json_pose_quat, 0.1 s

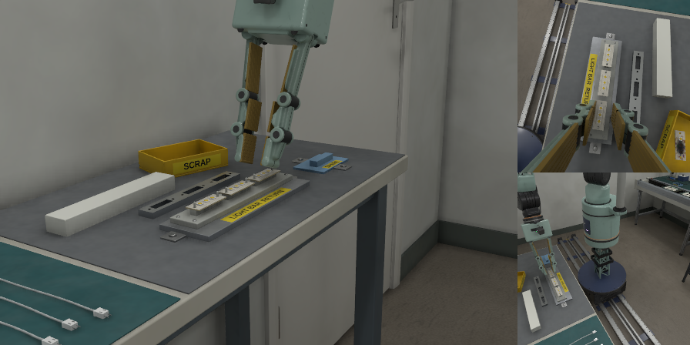R 523 382 865, 1 35 -94, 100 -2 0, 32. Camera 40 1155 1107, 51 -81 -29, -85 -53 -2
{"arm": {"position": [0.523, 0.382, 0.865], "rotation": [0.122, -0.702, -0.690, -0.127], "gripper": 0.032}}

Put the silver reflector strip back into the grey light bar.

{"arm": {"position": [0.552, 0.399, 0.873], "rotation": [0.127, -0.701, -0.689, -0.130], "gripper": 0.042}}
